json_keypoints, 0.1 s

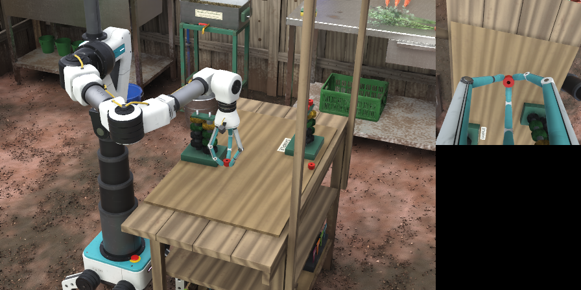R 531 -107 161, 0 0 -100, -94 34 0, 21, tips 0 -17 199, 15 9 199, -15 9 199. Base. Camera 1214 -1782 1290, -34 79 -51, 92 39 0
{"arm": {"points": [530.7, -106.6, 280.9, 550.3, -114.0, 161.0, 511.5, -100.0, 160.8], "thumb": [0.0, -16.6, 198.7], "index": [14.9, 8.7, 198.8], "middle": [-14.7, 9.1, 198.8]}, "base": [0.0, 0.0, 0.000]}

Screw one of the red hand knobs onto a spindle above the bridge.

{"arm": {"points": [489.4, -62.4, 303.7, 502.3, -64.9, 183.7, 476.0, -60.9, 183.7], "thumb": [0.0, -4.6, 195.1], "index": [-0.6, -0.3, 192.9], "middle": [0.4, -0.9, 192.8]}, "base": [0.0, 0.1, 0.000]}
